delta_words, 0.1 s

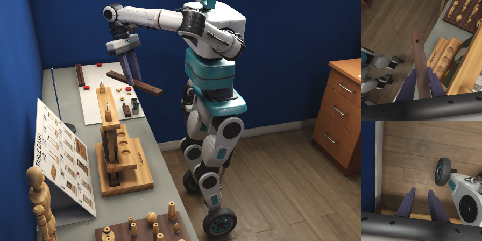R 75 1261 1921, 0 100 0, 30 0 -95, 36. L -162 600 1218, 27 94 -20, -59 0 -81, 31. Base. Camera 1728, 1 54 84, 100 -3 0

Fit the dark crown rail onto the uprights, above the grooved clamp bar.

R right 0 L right 9 up 17 near 24 cw 9 close 10 B500500500
